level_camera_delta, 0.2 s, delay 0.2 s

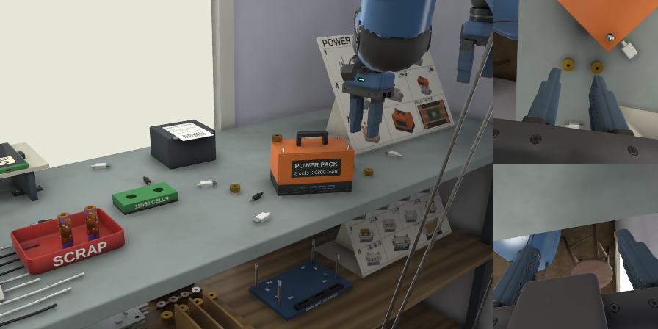R 542 228 1189, 0 100 0, 80 0 60, 94. L 248 311 1022, -1 100 -1, -64 0 77, 34. Base. Camera 417, 0 36 93, 100 0 0

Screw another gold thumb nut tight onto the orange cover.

R500500500 L516549502501482499500 B500500500
